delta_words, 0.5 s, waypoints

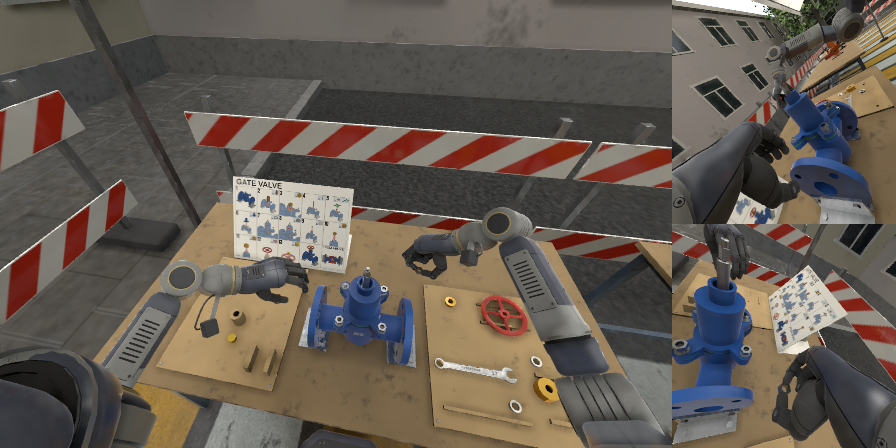R 213 557 385, -12 98 -15, -76 1 65, 5, tips 17 32 106, 18 60 108, 7 45 63, -10 43 56, -22 42 51. L -101 547 318, 43 89 15, -84 45 -30, 40, tips 15 -19 124, 21 -74 125, 4 -74 125, -12 -75 122, -28 -77 109. Base. Camera 1490, 0 70 71, 100 0 0

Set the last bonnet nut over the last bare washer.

R left 113 up 30 away 21 ccw 25 close 5t501507497i502490494m500500501r500500500l500500500 L left 1 open 1t500500499i500500500m500500500r500500500l500500500 B500500500
